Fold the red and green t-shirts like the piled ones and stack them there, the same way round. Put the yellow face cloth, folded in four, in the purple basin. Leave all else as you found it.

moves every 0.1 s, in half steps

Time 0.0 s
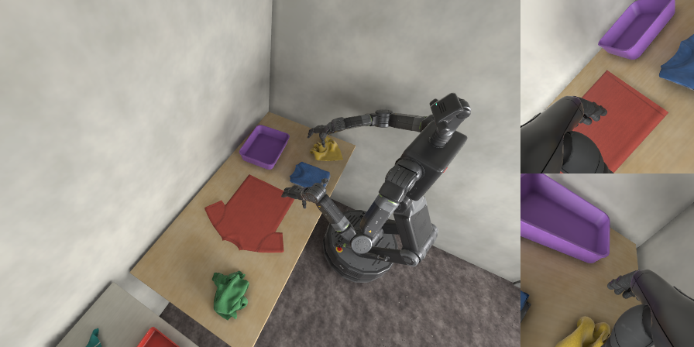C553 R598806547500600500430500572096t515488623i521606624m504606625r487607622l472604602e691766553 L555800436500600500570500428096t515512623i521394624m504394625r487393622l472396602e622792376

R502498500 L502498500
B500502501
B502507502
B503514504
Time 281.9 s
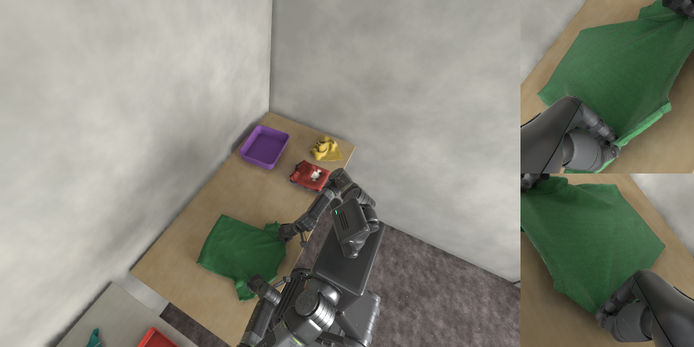C553 R541836394508600499401509508000t514545624i522549625m505552626r487547621l472549609e612781454 L507836336504600493555492417000t516462625i522448626m506449627r487453622l473451609e489765248

hold
hold
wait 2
R498498502
hold
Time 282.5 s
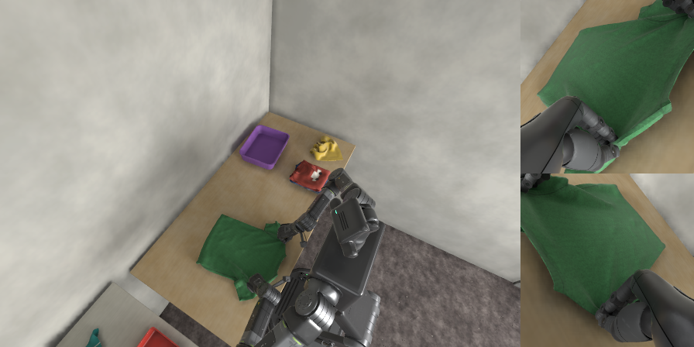C553 R541836394509600499401509508000t514545624i522549625m505552626r487547621l472549609e612781454 L507836336504600493555491417000t516462625i522448626m506449627r487453622l473451609e489765249

R498500502
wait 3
Rt505526487i498486494m500491495r500502501l500502500 L500500500t503467485i497518492m499510494r500498500l499498500
R502498500t502507496i499501500m499502498r500511501l499507501 L500500498t501486494i499501499m498498497r500493500l498492501
Rt502486500i501516500m500513499r500520501l499519501 Lt499508499i499487500m498488499r499483501l498481501
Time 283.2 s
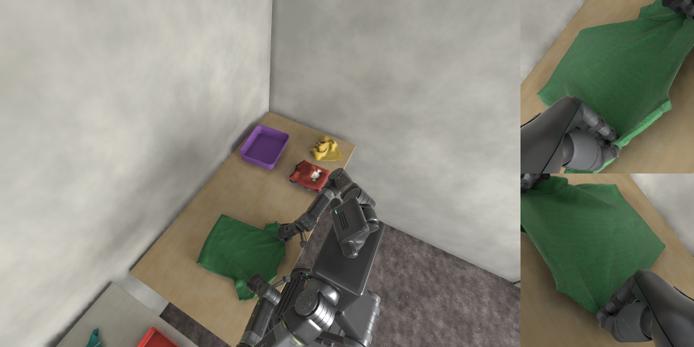C553 R541836394508600499401509508000t513545623i519550625m504553626r487550622l472552610e612781454 L507836336504600493555491417000t517461625i524448626m505448627r487451622l472449609e489765248

R504500502t502478501i501520500m500519500r500520501l500518500 L502498498t498517500i499482500m499479501r499480501l500478500
Rt503476501i501521499m501516499r501512500l501514499 Lt499521500i498482499m500482499r501486500l501485499
R502498502t500486501i500512500m500509500r500508499 Lt500513500i499489499m500490499r501492499l502492499
R502498500t500495500i500504500m500502500r500504499l501506499 L500498498t500504499i499496499m500498498r501495499
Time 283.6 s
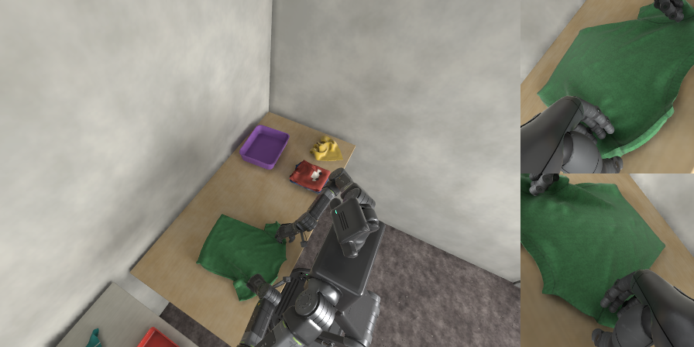C553 R542836394509600499401509508034t515522624i521571625m504572625r488569622l472570610e612781454 L507836336504600493555491417035t515478625i521429626m504428626r488432622l472428609e489765248

R502498502
R502500502l500503500 L500500498t500499500i500501500l500499500
R502500502 Lr500499500
R502500500 L500500498
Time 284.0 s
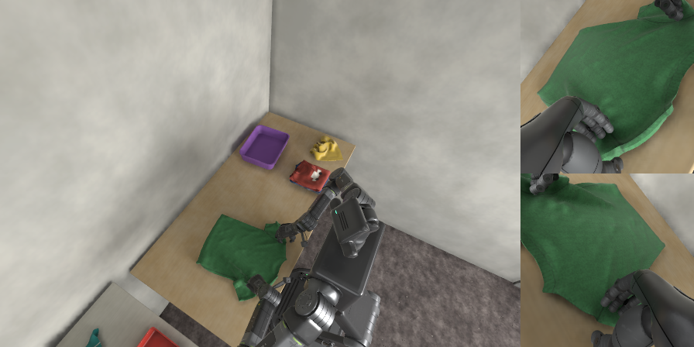C553 R542836394509600499401509508035t515522624i521571625m504571626r487572622l472574609e613781454 L508836335504600493555491417035t515478624i521429625m504428625r488429622l473426609e489764248

R502498500
R502498500 L500498500
hold
hold
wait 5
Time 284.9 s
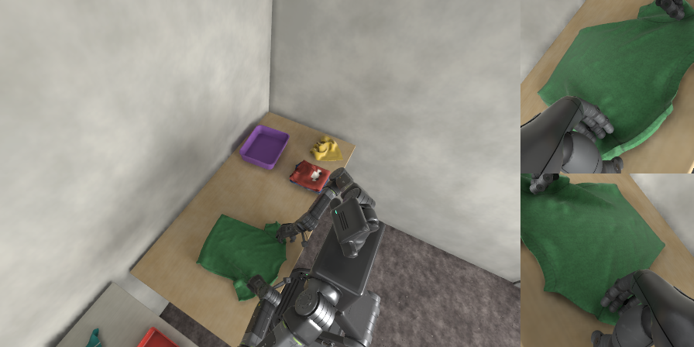C553 R543836394509600499401509508035t515522624i521571625m504571626r487572622l472574609e613781454 L508836335504600493555491417034t515478624i521429625m504428625r488428622l473426609e490764247

R500486502 L498486500
R500472502 L500470500e490480496
R500464502 L500464498e492478496
R500464500 L500466500
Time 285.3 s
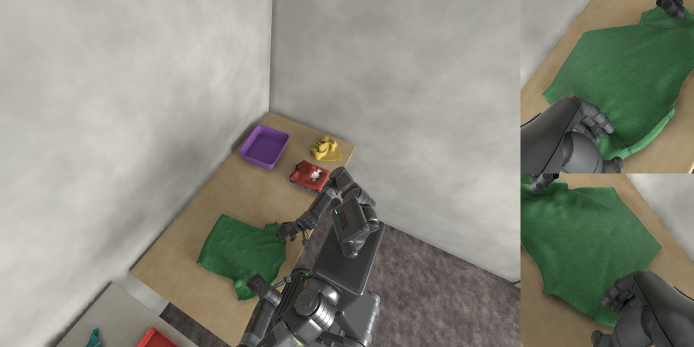C553 R543831394508600499401509508035t515522624i521571625m504571626r487572622l472574609e613779455 L508831335504600493555492417034t515478624i521429625m504428625r488428622l473426609e488761247

R502466500 L500468500
R502468502 L498474500
R500480502
hold
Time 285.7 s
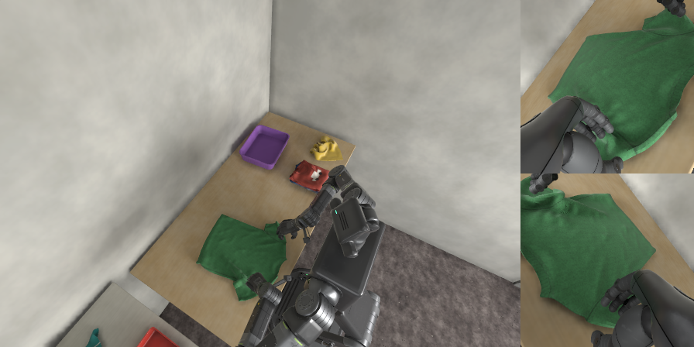C553 R543825394508600499401508508035t515522624i521571625m504571626r487572622l472574609e612778456 L507826335504600493555491417034t515478624i521429625m504428625r488428622l473426609e488759246

R500498500
hold
L500498502 B501499500
B508495501
B518490502
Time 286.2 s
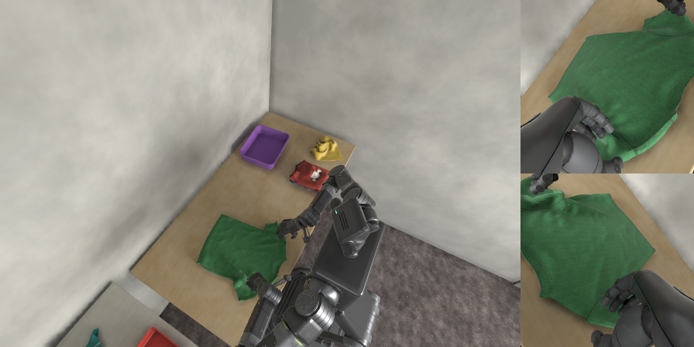C553 R543825395508600500401508508035t515522624i521571625m504571626r487572622l472574609e611778458 L507826335504600493555492417034t515478624i521429625m504428625r488428622l473426609e487759248

B524486503
B520488503
hold
hold
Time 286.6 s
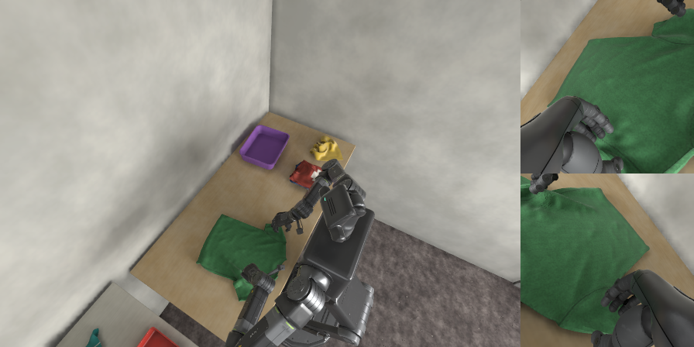C553 R537826405509600498401509507035t515522624i521571625m504571626r487572622l472574609e606778466 L501826345505600492556490417034t515478624i521429625m504428625r488428622l473426609e484759255

L508498484502500500500
L504498490
hold
hold
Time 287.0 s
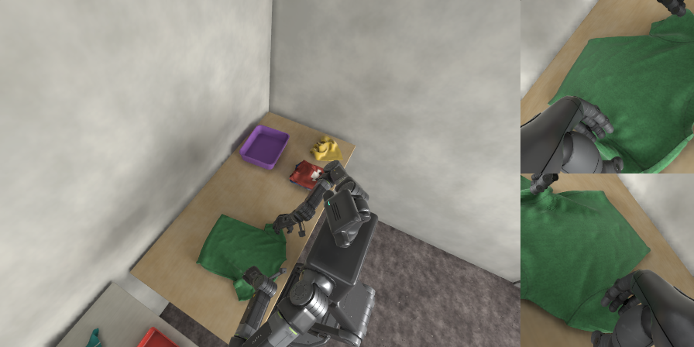C553 R538825402508600500401508507035t515522624i521571625m504571626r487572622l472574609e606778465 L503826342505600493556492417034t515478624i521429625m504428625r488428622l473426609e484759254

hold
hold
hold
R496496506500488502500t500501500i500499500m500499500r500499500l500499500 L484490518502506502500t500499500r500501500l500501500
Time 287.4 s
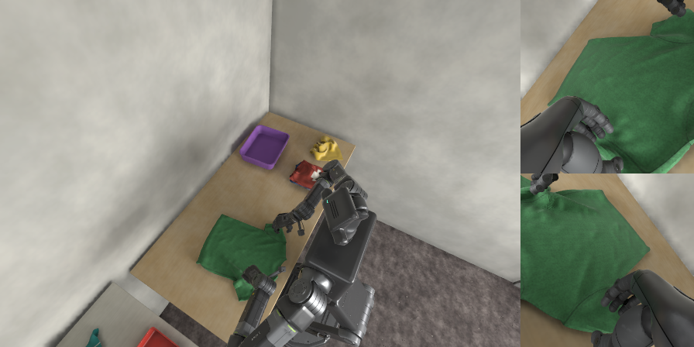C553 R538825403509600499401509507035t515522624i521571625m504571626r487572622l472574609e606778465 L503826343505600493556491417034t515478624i521429625m504428625r488428622l473426609e484759254

R490494516500476504500t500503500i500498500 L468482540504512502500t500497500i500501500
R486494522498474504500t500508499i500496499m500498499 L460480554504514502500t500493499i500503500m500501500
R488494520498474504500t500501500i500499500m500499500 L462482556504514502500t500499500i500501500m501500500
R490496518498474504500i500501500 L464486554504512502500t500502500m500501500
